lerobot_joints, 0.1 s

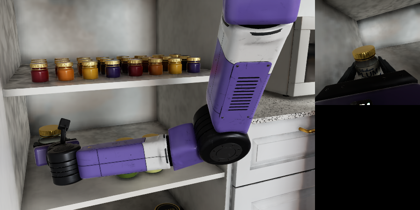R joints -57 -33 77 89 -51 -60 -86, 561 -590 89, 12 -98 -17, -99 -12 0, 71. Torso joints 439. Camera 551 274 412, -35 -90 -25, -93 36 -1
{"j1.pos": -57.1, "j2.pos": -32.8, "j3.pos": 77.0, "j4.pos": 88.5, "j5.pos": -51.4, "j6.pos": -59.6, "j7.pos": -86.3, "grip.pos": 65, "t1.pos": 439.4}

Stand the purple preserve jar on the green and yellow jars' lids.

{"j1.pos": -57.2, "j2.pos": -32.9, "j3.pos": 77.1, "j4.pos": 88.8, "j5.pos": -51.4, "j6.pos": -59.8, "j7.pos": -86.5, "grip.pos": 56, "t1.pos": 439.5}
